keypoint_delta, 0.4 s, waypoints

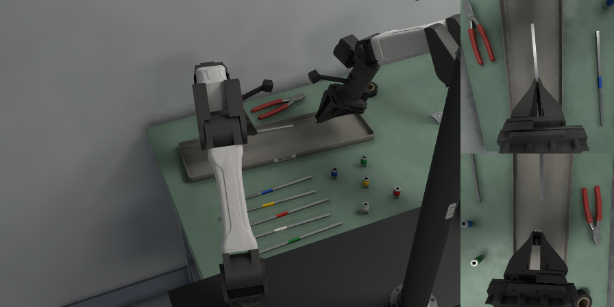R 176 911 1170, -42 91 0, -20 -10 98, 15. L -1 908 1125, 32 92 20, 30 10 -95, 5. Camera 989, -5 66 75, 100 7 0

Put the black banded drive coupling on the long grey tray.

R510505505511504508514505498 L484504499484504504486504494
